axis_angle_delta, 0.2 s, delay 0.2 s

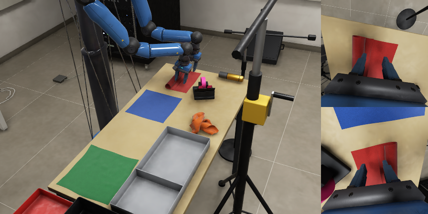R 444 89 56, -18 0 -98, -98 0 18, 47. L 443 243 57, -18 0 -98, 98 0 -18, 47. Base. Camera 1190 -1476 1165, -40 69 -60, 89 46 -6

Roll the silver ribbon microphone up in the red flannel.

right position: -0.7 0.0 2.0; rotation: -0.03 -1.00 0.00 6.2; gripper: 5.0
left position: -0.7 0.0 2.0; rotation: 0.04 -1.00 0.00 6.3; gripper: 5.0
